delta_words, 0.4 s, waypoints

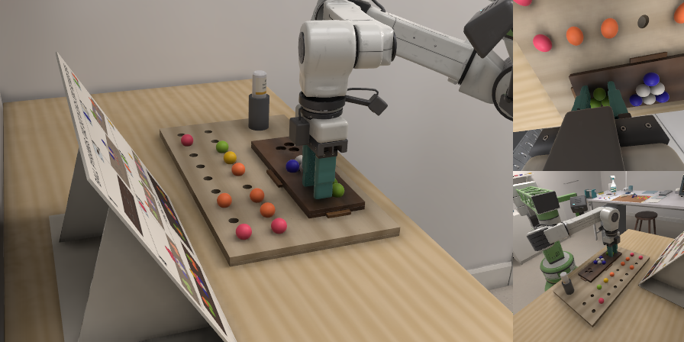R 103 485 943, 0 100 0, -33 0 95, 35. Camera 532, 1 44 90, 100 -1 0

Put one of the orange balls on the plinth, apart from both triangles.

R left 28 up 26 near 16 ccw 8
